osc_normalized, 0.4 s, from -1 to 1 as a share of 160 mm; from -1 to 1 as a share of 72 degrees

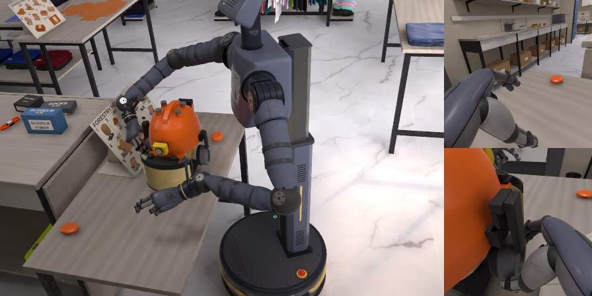R 481 -175 122, -56 28 -77, 45 89 0, 64, tips 14 4 125, 23 83 125, 6 83 125, -10 43 56, -22 42 51. L 510 222 130, 56 -39 -74, -82 -41 -40, 88, tips 15 4 125, 24 -98 126, 7 -99 125, -10 -40 66, -21 -39 59. Base. Camera 416 1396 1163, -13 -81 -58, -97 22 -9

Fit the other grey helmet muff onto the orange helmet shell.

[-0.055, 0.024, 0.000, 0.010, 0.028, -0.007, -0.03, 0.000, 0.000, 0.000, 0.000, 0.000, 0.000, 0.002, 0.005, 0.006, 0.000, 0.000, 0.000, 0.000, 0.000, 0.000, 0.000, 0.000, 0.000, 0.000, 0.000, 0.000, -0.84, 0.000, 0.000, 0.000, 0.000, 0.000, 0.000, 0.000, 0.000, 0.000, 0.000, 0.000, 0.000, 0.000, 0.000, 0.000, 0.000, 0.000, 0.000]
